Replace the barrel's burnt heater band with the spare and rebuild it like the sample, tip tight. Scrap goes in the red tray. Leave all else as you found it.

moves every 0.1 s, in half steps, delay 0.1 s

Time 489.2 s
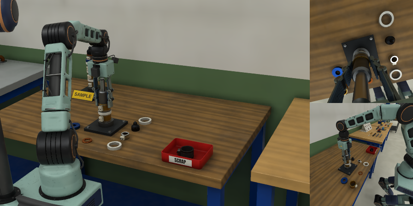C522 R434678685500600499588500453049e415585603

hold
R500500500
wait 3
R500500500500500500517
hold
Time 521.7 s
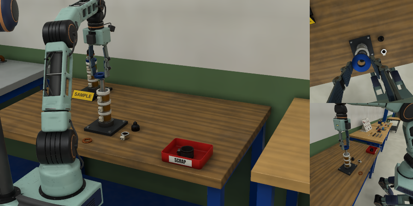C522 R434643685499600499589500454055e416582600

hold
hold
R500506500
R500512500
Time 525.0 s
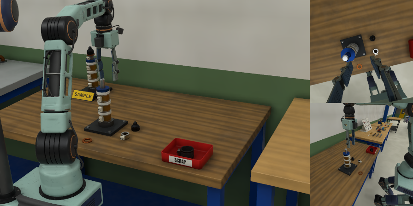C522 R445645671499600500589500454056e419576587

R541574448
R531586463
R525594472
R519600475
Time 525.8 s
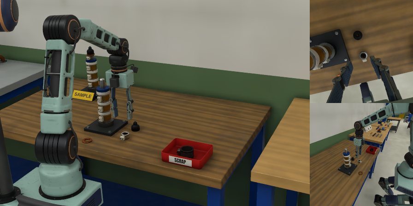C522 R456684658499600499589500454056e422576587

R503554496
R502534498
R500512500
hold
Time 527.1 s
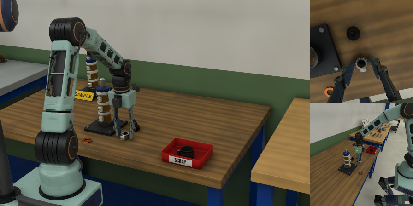C522 R457700657500600500589500455051e424579593

hold
R500498500500500500477
hold
hold
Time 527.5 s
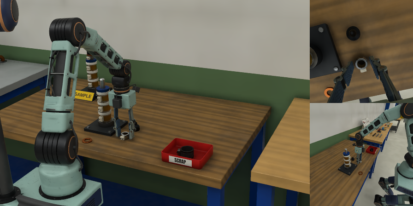C522 R457700657500600500589500455043e424579593

hold
hold
hold
R500496500500500500493
R500476500
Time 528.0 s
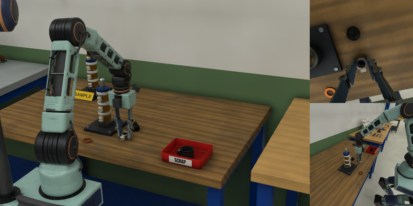C522 R457700657500600500589500455033e424579593

R500450500
R498424502
R495406507
R489398512498500500504
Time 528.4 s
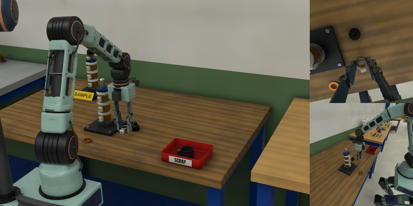C522 R457688657500600500589500455033e422576586

R486400516
R486400518
R484398518
R483402521500502500500
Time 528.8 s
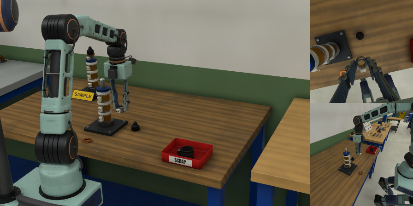C522 R454665661500600499589500455033e420574582

R478404529
R465418543
R455434556
R447458568
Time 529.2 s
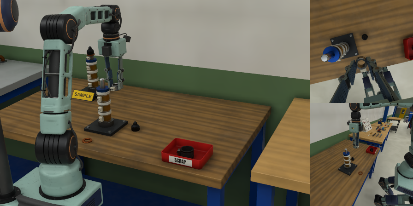C522 R448646668500600499589500454033e419576586

R445480570e486528560
R453496559
R465502543
R480502529502502502500
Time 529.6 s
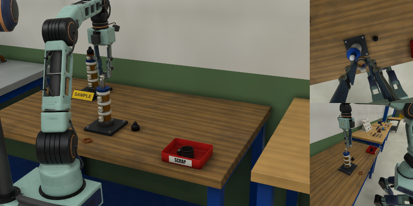C522 R437641681500600499589499454033e417581598

R487502520
R491502511
hold
hold
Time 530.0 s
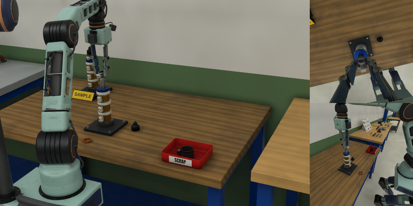C522 R434642685500600499588500453033e417582600

hold
R500504500
R500510500
R500516500
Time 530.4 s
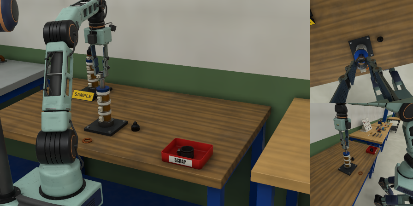C522 R435643685499600499588500453033e417582600

R500520500
R500528500
R500532500
R500536498
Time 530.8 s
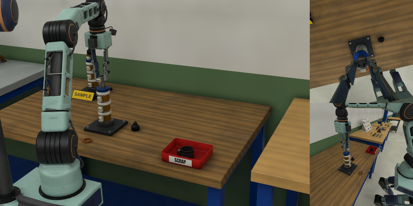C522 R435648685500600500588500453033e416582599

R500534498
R500528500
R500520500
R500512500
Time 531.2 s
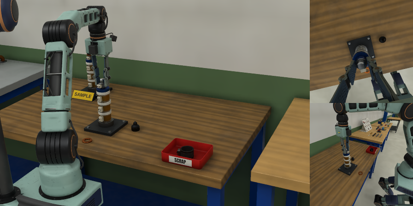C522 R434654685500600500588500453033e416582599

hold
hold
R500500500
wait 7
R500500500500500500517
hold
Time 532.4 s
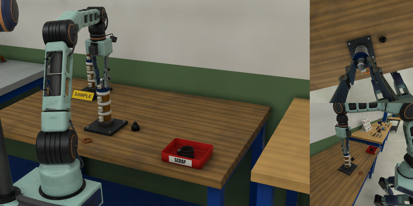C522 R434654685500600500588500453033e416582599

hold
hold
R500494500
R500476500
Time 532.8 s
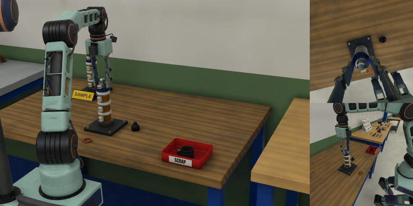C522 R434654685500600500588500453050e416582599

R497458494
R489444475
R476446455500500500514
R465474432
